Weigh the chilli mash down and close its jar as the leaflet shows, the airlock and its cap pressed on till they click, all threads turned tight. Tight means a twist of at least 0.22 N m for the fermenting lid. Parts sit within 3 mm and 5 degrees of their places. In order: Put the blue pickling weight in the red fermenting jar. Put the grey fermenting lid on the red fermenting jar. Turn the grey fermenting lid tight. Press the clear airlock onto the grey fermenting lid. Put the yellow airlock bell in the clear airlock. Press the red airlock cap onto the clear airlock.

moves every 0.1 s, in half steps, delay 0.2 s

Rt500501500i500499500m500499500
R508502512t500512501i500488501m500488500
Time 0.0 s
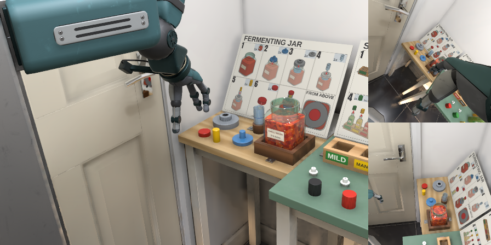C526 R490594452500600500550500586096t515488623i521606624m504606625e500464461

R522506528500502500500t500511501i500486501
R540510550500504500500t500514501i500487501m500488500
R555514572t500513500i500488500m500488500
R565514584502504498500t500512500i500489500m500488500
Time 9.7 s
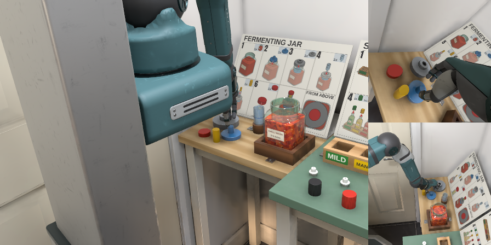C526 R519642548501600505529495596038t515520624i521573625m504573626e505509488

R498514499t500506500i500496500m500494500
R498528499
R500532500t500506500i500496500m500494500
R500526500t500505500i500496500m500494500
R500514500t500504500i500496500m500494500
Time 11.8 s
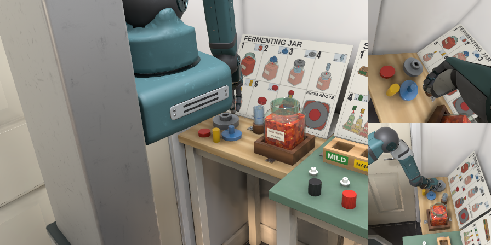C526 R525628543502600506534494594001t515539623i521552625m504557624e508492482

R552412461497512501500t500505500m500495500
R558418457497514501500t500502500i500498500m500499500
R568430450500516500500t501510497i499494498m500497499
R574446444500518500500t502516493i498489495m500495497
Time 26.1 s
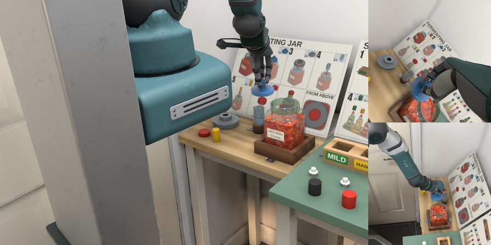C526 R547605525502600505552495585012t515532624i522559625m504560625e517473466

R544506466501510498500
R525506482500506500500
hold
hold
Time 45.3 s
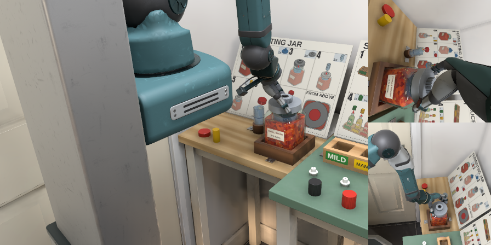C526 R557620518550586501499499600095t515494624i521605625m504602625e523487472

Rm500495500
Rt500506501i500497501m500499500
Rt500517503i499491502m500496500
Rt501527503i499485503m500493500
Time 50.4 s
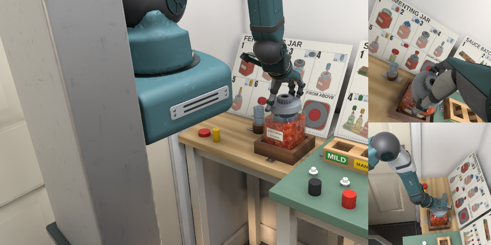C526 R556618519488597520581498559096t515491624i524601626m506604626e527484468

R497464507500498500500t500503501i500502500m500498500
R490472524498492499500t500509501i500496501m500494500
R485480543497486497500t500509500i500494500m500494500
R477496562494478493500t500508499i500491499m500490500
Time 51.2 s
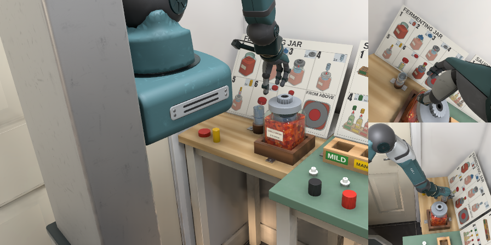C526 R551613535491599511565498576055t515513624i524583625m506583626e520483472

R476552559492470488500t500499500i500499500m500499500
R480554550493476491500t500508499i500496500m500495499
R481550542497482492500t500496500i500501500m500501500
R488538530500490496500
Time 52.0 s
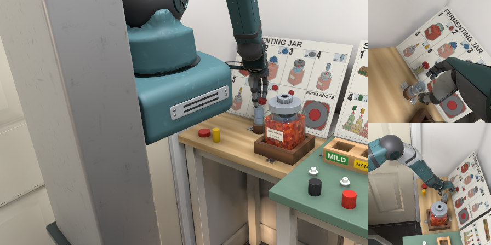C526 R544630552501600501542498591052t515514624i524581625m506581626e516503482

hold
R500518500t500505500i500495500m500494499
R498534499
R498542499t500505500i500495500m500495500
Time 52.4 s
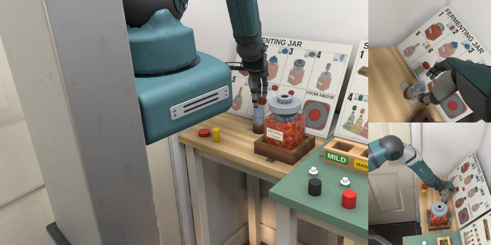C526 R544632552501600501542499591051t515514624i524580625m506579626e516504483

R500536500t500504500i500495500m500495500
R500520500t500503500i500495500m500496500
R501506498t500503500i500495500m500495500
Rt500503500i500495500m500495500
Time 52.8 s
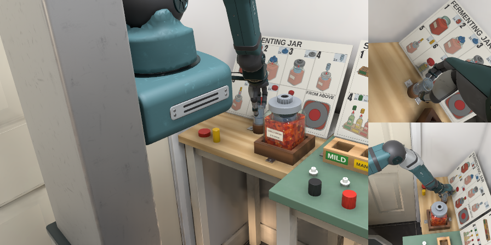C526 R544639552500600501542499591038t515520624i524573625m506572625e517511484

Rt500504500i500495500m500495500
Ri500495500m500495500
R500500500t500499500i500499500m500499500
Rt500512498i499495499m500495498
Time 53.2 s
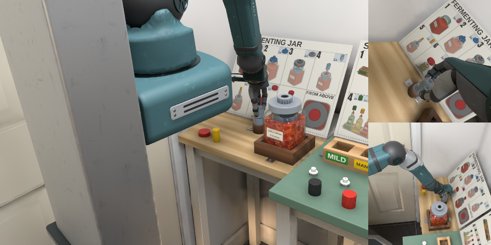C526 R544639552501600501542499591032t515522624i524568626m506568626e517511484

Rt502524494i499490497m500490496
Rt503533489i498485495m499485494
Rt503531489
Rt503531489i498483495m499483493
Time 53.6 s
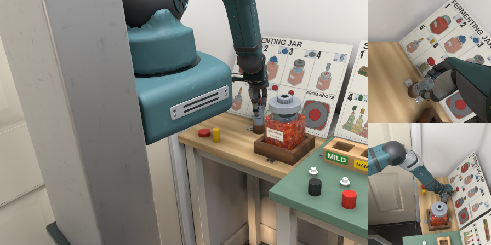C526 R544639552501600501542499591028t515524624i524567625m506567625e517511484

hold
R500496500
R500482500
R500466500
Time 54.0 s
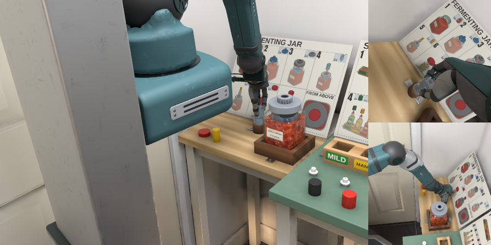C526 R544639552501600501542499591027t515524624i525566625m505567625e517510484

R501452498
R501440496
R506426485500502500500
R510414474500504500500
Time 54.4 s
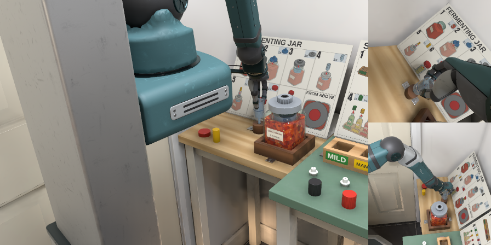C526 R544629552501600502542498591027t515524624i525566625m506567625e516502482

R515410463500506500500
R517414453500506500500
R520418444497508501500
R525422439497510501500
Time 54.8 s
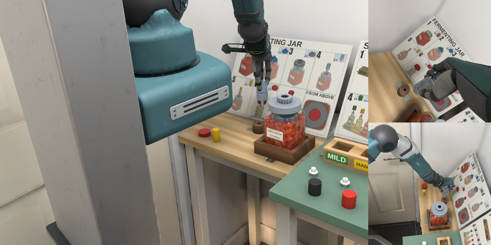C526 R547610544501600503546497589027t515524624i525566625m506567625e516484475

R526428435499510502500
R528434429500512500500
R532446427498512499500
R532462427497512501500
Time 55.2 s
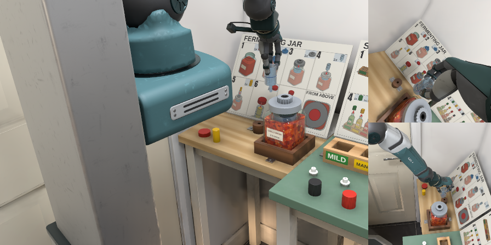C526 R552595531501600503553497585027t515524624i525566625m506567625e515468463

R525484439497510501500
R516502459499508502500
R511506478500504500500
hold
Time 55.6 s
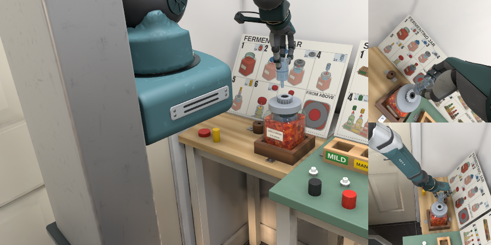C526 R557590518501600502559498581027t515524624i525566625m506567625e516462456

hold
hold
R502512501497500501500
R501524503497500503500
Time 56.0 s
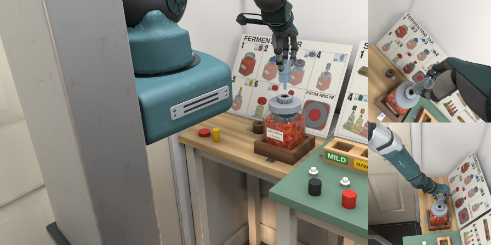C526 R558590517501600502560498580027t515524624i525566625m506567625e517462456

R501528503t503531489i496483494m500484494
R501526503
R500524500
R501524498
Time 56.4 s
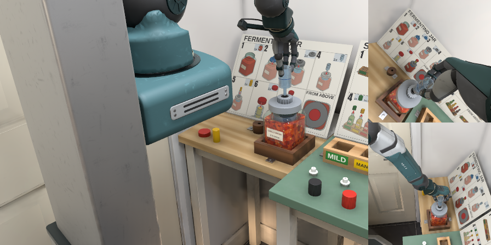C526 R558596518500600500560500580028t515524624i523567625m506567625e519466458

R500524500
R500524500
R500522500
R500520500
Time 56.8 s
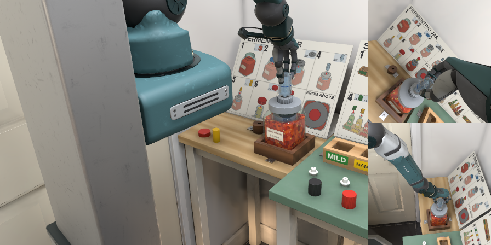C526 R558601517500600500560500580028t516524624i523567625m506567625e521470461

R499522497
R501528498
Ri499484495
R499522497
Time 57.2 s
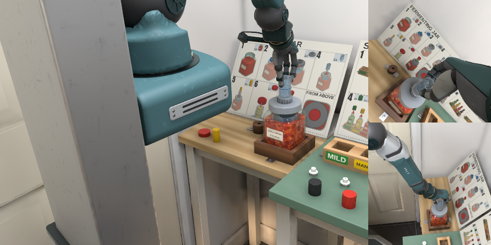C526 R558603518501600501560499580027t516523624i523566625m506566625e521471462

R499514497
R499506497
R499498497
R499492497
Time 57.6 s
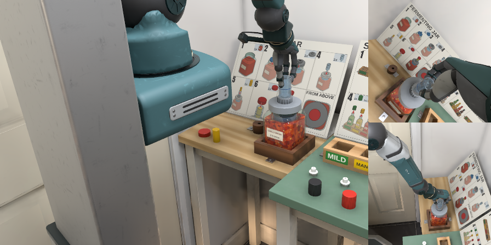C526 R558602518500600501560499580027t516523624i524565625m506565625e521471462

R499492497
hold
hold
R498494499t501517496i498492498m500492497
R498496499t500499500i500499500m500499500
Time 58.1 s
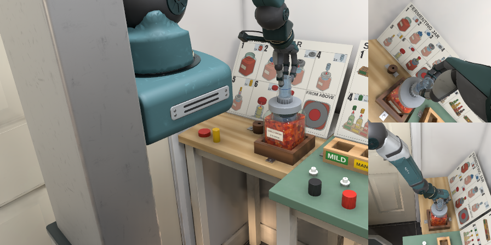C526 R558602517500600500560500580028t516524624i524566625m506566625e521470461

Rt500498500i500502500m500502500
R498494499t500496500i500504500m500504500
R498480499t500494500i500507500m500507500
R497464501t499496500i499507500m500507500
R490464504500496500500t499499500i500504500
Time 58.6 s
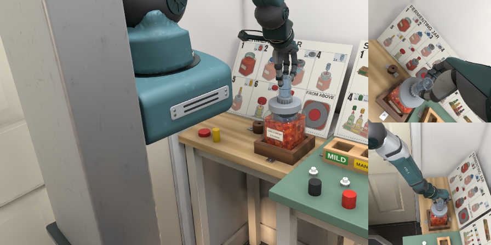C526 R558600517500600500560500580037t516519625i524571626m506571626e520469460

R474476511498494499500m500501500
R449496525500488500500
R425514537500482500500
R415534541500480500500t500501500i499500500
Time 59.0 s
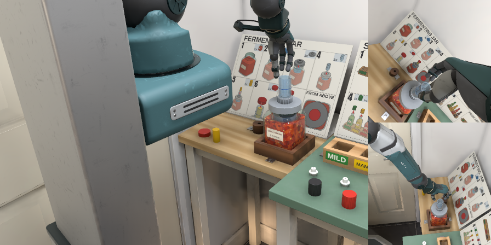C526 R552595520500600500555500583042t515518625i524575626m506575626e516465460

R412548542502480501500
R415560541503480499500
R420568537503482499500
R424574534502484501500
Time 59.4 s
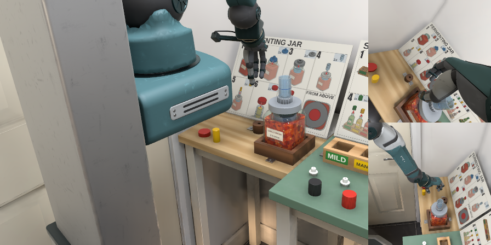C526 R534605529501600501542499591041t515519625i523575626m506575626e510472469

R426578533502484501500
R432582531503484499500
R437584529504486500500
R442586526502488501500
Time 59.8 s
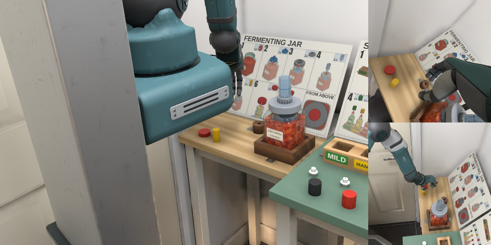C526 R519622536501600502531498595041t515519625i523575626m506575626e505486480

R450582523502490501500
R464566516502492501500
R475544509
R487522506502498501500
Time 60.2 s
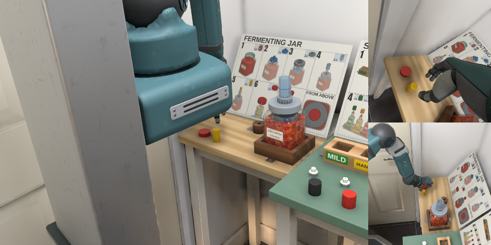C526 R509639541501600503523497597041t515519625i523575626m506575626e500502488

R495506502
hold
hold
R500514500t500505500i500494500m500494500
R500528500
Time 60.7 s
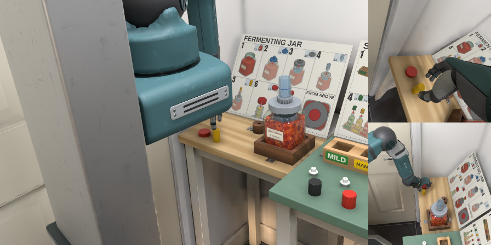C526 R508641542501600503522497597041t515519625i523575626m506575626e499505488

R500532500t500505500i500494500m500494500
R500526500t500505500i500494500m500494500
R501516498i500494500m501494500
Rt499505500i500494500m501494500
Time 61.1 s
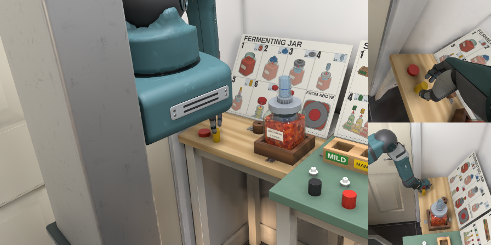C526 R507647542500600503522497597030t516524625i523569626m506569626e500511489

Rt499505500i500494500m500494500
Rt500505500i500494500m500494500
Rt500501499i500498499m500498499
Rt501505498i500498498m500498498
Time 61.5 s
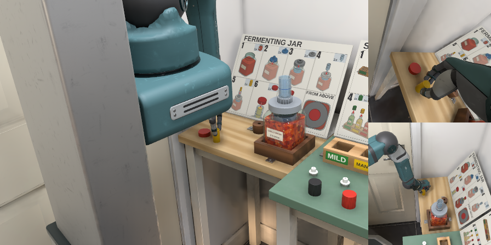C526 R508648542501600504522496597019t515528625i524562626m507562626e500511490

Rt501510497i499497498m499497497
Rt501513497i499495499m499495498
Rt501511497
hold
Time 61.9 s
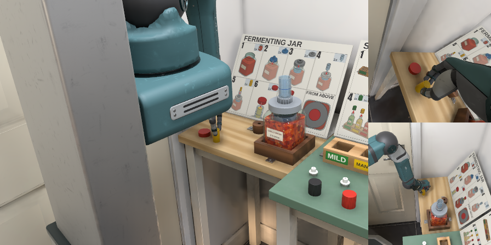C526 R508648542501600504522496597017t515529624i524561625m506561625e500511490

Ri499494498
hold
R500496500
R500478500
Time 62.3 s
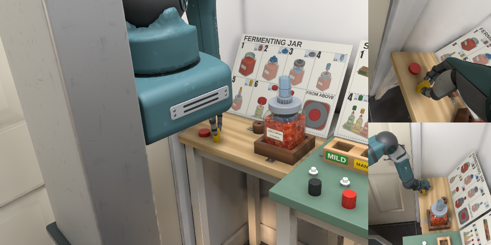C526 R508648542501600503522496597016t515530624i524561626m506561625e500511490

R503456499
R513430494500502500500
R523410490500504500500
R534402486500508500500
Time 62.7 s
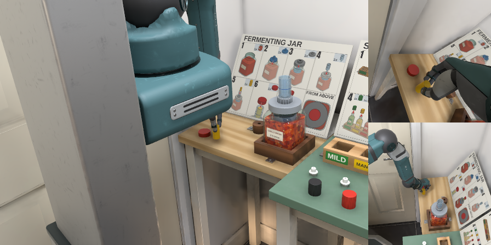C526 R508642541501600504523496597016t515530624i524561625m506561625e500503488

R543402479498510499500
R551406475498512499500
R556410473500512500500
R561412473500514500500
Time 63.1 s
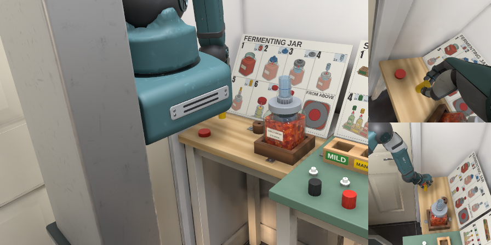C526 R516621538501600504528496596016t515530624i524561625m506561625e503483480

R566416470497516501500
R571420468497516501500
R574424465498516499500
R578428462500518500500
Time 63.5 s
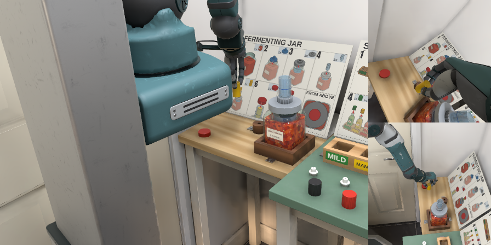C526 R529602532501600503539497592016t515530624i524561625m506561625e507468468

R580434461500518500500
R585446461500518500500
R585460461500518500500
R569480467500516500500
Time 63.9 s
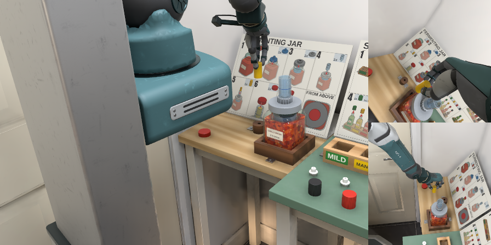C526 R545587524502600503551496586016t515530624i524561625m506561625e511459456

R548498476498510499500
R527504487
R511502494500502500500
hold
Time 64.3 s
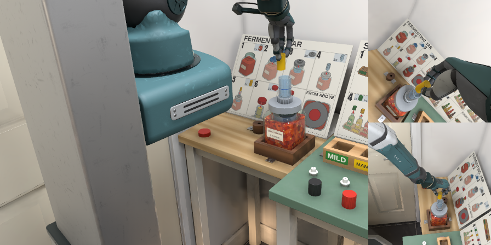C526 R557584518502600503559497581016t515530624i524561625m506561625e514458452

Rt500510498
R502502501
R500514500503500497500
R499526497
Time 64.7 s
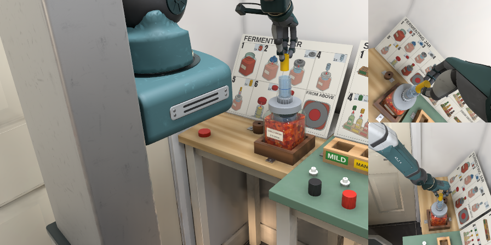C526 R558584517502600503560497580016t515529624i524561625m506561625e514458452

R499530497503500497500
R501528498
R500528500
R500528500
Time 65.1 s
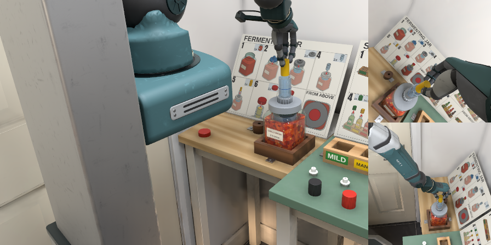C526 R558589517504600505559494580016t514529624i524561625m506561625e517462455

R500528500
R500524500
R500514500
hold
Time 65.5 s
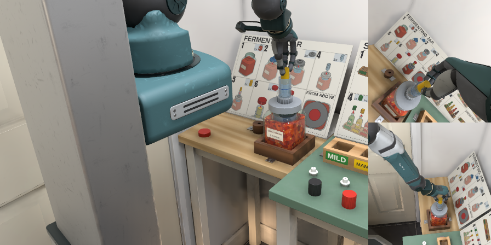C526 R558595517504600505559494580016t514529624i524561625m506561625e519466458

hold
hold
R500500500t501505499i500497499m500498499
R500502500t500501500i500499500m500499500
Rt500498500i500502500m500502500
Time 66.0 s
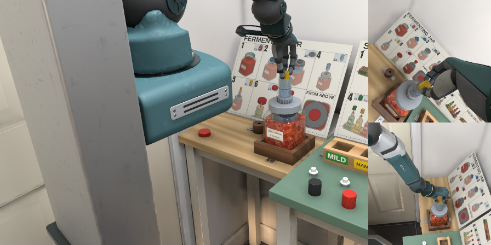C526 R558596517504600505559494580016t514529624i524561625m506561625e519466459

Rt500496500i500505500m500504500
Rt500493500i500510500m500510500
Rt501494500m500509500
Rt501497500i500505500m500506500
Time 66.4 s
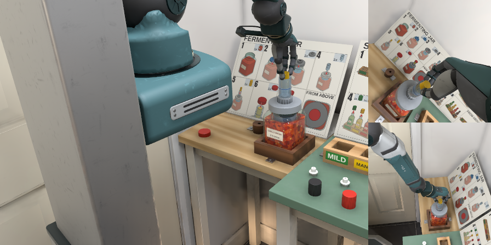C526 R558597517504600505559494580023t514526625i524564625m506564625e519466459

Rt501500500m500501500
hold
R500498500t500494500i500506500m500506500
R495490502500498500500t500488500i500512500m500513500
R484488509500496500500i500511500
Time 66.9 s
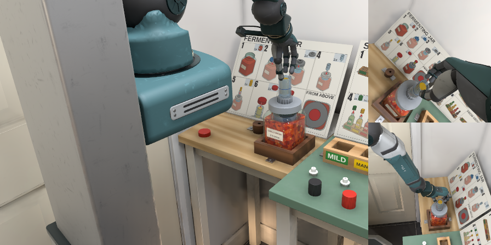C526 R558596517504600505559494580034t515522625i524571625m506571626e519466459

R463500522500492500500
R445516536500486500500
R430530545499482502500
R422540550497480501500
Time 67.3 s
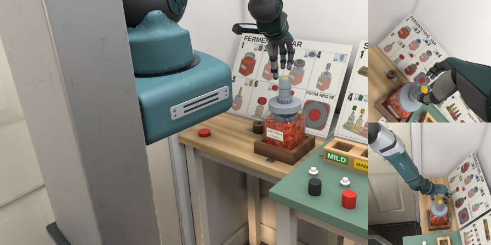C526 R552596521504600505555493583057t515511625i524583625m506583626e516466461

R420546550499480502500
R420550550499480502500
R420552548499482502500
R422556549499482502500
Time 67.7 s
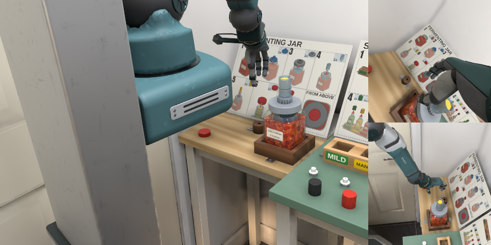C526 R536605531502600504543495590058t515510625i524583625m506584626e510474471

R425560547500482500500
R426564546500482500500
R429566543499484502500
R434570540499486502500
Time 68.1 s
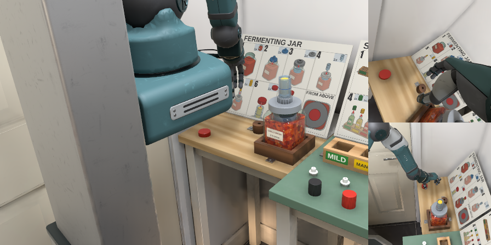C526 R521617541502600503530496595058t515510625i524583625m506584626e504486481

R437574539499486502500
R440576536500488500500
R447578530500490500500
R457576526500492500500
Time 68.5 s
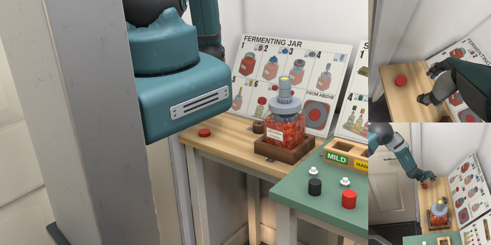C526 R507633550501600502520498598058t515510625i524583625m506584626e497502488

R469560518500494500500
R481540510
R492518503
hold
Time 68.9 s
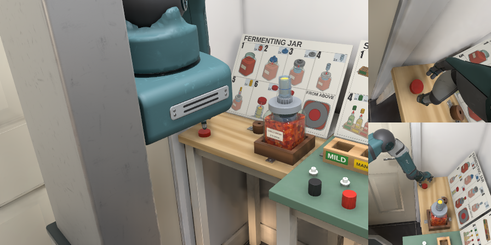C526 R499648555500600501514499599058t515510625i524583625m506584626e493515491

hold
R499502502t500503500i500499500m500499500
R499514502t500507500i500495500m500495500
R498526499
